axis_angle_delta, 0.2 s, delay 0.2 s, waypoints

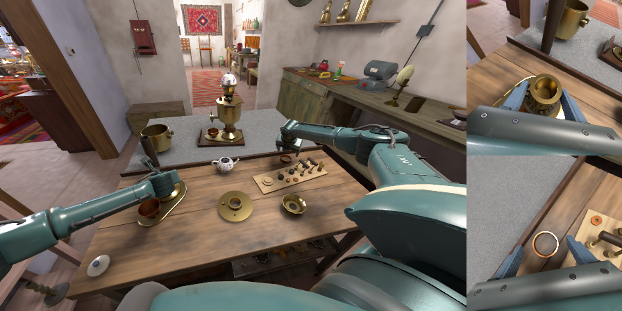R 559 -588 64, 26 -42 -87, -85 -53 0, 84. L 620 21 89, 79 6 -61, 8 -100 0, 63. Base. Head -27 38. Camera 106 -39 549, 70 -36 -62, -45 -89 0

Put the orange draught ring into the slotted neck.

right position: 0.4 -0.2 -1.0
left position: 0.0 0.0 1.1; rotation: -0.46 -0.10 0.88 0.4
base: 0.0 0.0 0.0
head: 0.1 0.0
